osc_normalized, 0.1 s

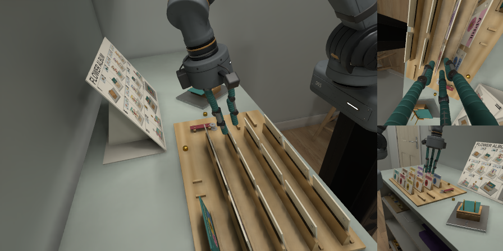R 456 40 110, -25 0 -97, 50 85 -12, 30. Camera 606 514 461, -9 -81 -58, -98 17 -9

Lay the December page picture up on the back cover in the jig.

[-0.007, -0.001, -0.053, 0.017, -0.005, -0.001, 0.53]
